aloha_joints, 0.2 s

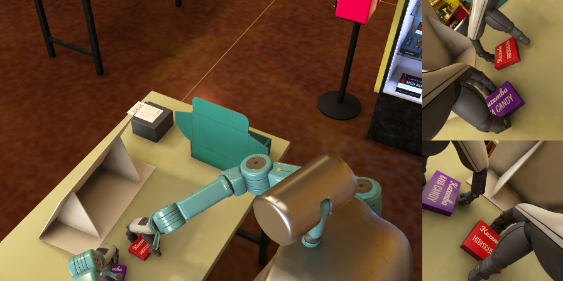R joints 87 -2 -93 69 41 -70 74, 592 84 19, 0 0 -100, 99 12 0, 81, tips 15 -8 124, 21 86 125, 4 88 125. L joints 70 42 -61 80 83 -58 -29, 601 211 18, 0 0 -100, -57 82 0, 58, tips 15 -10 124, 21 -83 125, 4 -83 125. Torso joints 232. Base. Camera -164 642 1385, 46 -54 -71, -76 -65 -1
[1.215, 0.741, -1.065, 1.392, 1.451, -1.021, -0.504, 0.60, 0.015, -0.010, 0.124, 0.021, -0.083, 0.125, 0.004, -0.083, 0.125, 1.515, -0.044, -1.618, 1.203, 0.722, -1.217, 1.295, 0.84, 0.015, -0.008, 0.124, 0.021, 0.086, 0.125, 0.004, 0.088, 0.125, 0.232, 0.000, 0.000, 0.000]

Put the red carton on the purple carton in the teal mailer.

[1.215, 0.741, -1.065, 1.392, 1.451, -1.021, -0.504, 0.51, 0.015, -0.014, 0.124, 0.021, -0.078, 0.125, 0.004, -0.078, 0.125, 1.515, -0.043, -1.618, 1.203, 0.722, -1.217, 1.294, 0.79, 0.015, -0.008, 0.124, 0.021, 0.081, 0.125, 0.004, 0.083, 0.125, 0.232, 0.000, 0.000, 0.000]
